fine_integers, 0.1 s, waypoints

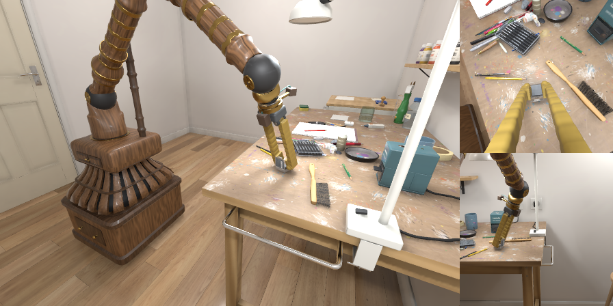R 66 1040 36, -40 17 -90, 39 92 1, 31. Camera 741 1179 352, -81 -43 -40, -47 88 0
6611,103959,3565,-5278,-26420,-1296,3077

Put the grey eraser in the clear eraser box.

6605,104047,3652,-5276,-26468,-1225,4989
